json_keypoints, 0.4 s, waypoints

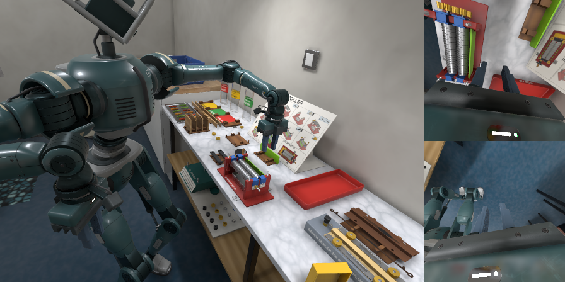R 270 -347 174, 0 1 -100, 26 -96 -1, 25. L 523 277 145, 1 -1 -100, 65 76 0, 34. Base. Camera 623 -551 597, -34 81 -48, 91 41 4
{"right": {"points": [269.4, -348.0, 294.2, 263.8, -324.9, 174.5, 275.6, -368.1, 174.0]}, "left": {"points": [522.3, 277.3, 265.2, 540.5, 296.9, 145.1, 505.4, 256.3, 145.2]}, "base": [0.0, 0.0, 0.000]}

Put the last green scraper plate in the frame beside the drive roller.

{"right": {"points": [269.3, -347.7, 294.3, 263.8, -324.6, 174.6, 275.6, -367.9, 174.1]}, "left": {"points": [532.0, 398.4, 256.4, 550.4, 418.0, 136.4, 515.0, 377.6, 136.4]}, "base": [0.0, -0.1, 0.000]}
